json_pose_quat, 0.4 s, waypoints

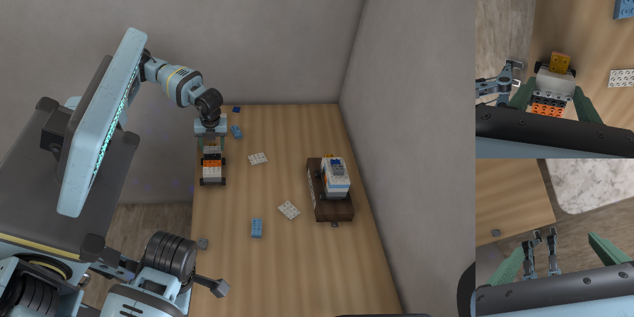R 376 -213 294, 0 0 -100, 0 -100 0, 110. L 354 429 95, 0 -1 -100, 100 10 0, 62. Base. Camera 502 -498 1066, -4 67 -74, 100 6 0
{"right": {"position": [0.376, -0.213, 0.294], "rotation": [0.001, -1.000, 0.000, -0.001], "gripper": 0.110}, "left": {"position": [0.354, 0.429, 0.095], "rotation": [0.002, 0.672, 0.740, -0.003], "gripper": 0.062}, "base": [0.000, 0.000, 0.000]}

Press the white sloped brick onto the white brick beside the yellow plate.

{"right": {"position": [0.377, -0.211, 0.295], "rotation": [0.000, -1.000, 0.000, 0.000]}, "left": {"position": [0.353, 0.431, 0.094], "rotation": [0.003, 0.672, 0.740, -0.003], "gripper": 0.076}}
